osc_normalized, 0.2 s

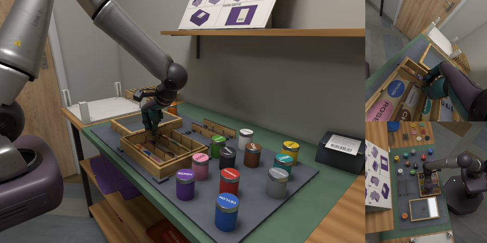R 465 72 74, 4 3 -100, -1 100 3, 1, tips 15 39 124, 22 55 125, 5 55 125, -10 40 66, -21 39 60. Base. Camera 93 -549 394, 59 72 -37, 77 -64 -1

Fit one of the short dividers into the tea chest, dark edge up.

[0.003, 0.003, -0.020, 0.000, 0.000, 0.000, 0.99, 0.000, 0.000, 0.000, 0.000, 0.000, 0.000, 0.000, 0.000, 0.000, 0.000, 0.000, 0.000, 0.000, 0.000, 0.000, 0.000, 0.000, 0.000]
